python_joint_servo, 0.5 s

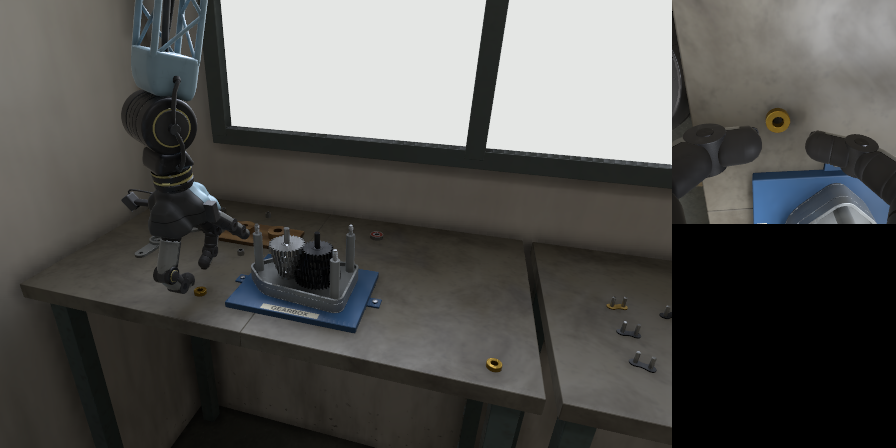R joints -39 75 11 114 38 -20 -30, 387 379 39, 10 6 -99, 82 55 12, 30, tips 0 -28 158, 30 122 159, 0 25 160, -30 124 157. Torso joints 837. Camera 147 -300 463, 57 70 -43, 78 -63 1
arm.servo_j([-0.682, 1.304, 0.196, 1.997, 0.672, -0.347, -0.524])
arm.gripper.move(0.030)
arm.move_thumb(0.000, -0.028, 0.158)
arm.move_index(0.030, 0.122, 0.159)
arm.move_middle(0.000, 0.025, 0.160)
arm.move_ring(-0.030, 0.124, 0.157)
torso.move(0.837)

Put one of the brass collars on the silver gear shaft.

arm.servo_j([-0.672, 1.356, 0.198, 1.958, 0.650, -0.358, -0.521])
arm.move_index(0.030, 0.125, 0.156)
arm.move_middle(0.000, 0.026, 0.160)
arm.move_ring(-0.030, 0.125, 0.157)
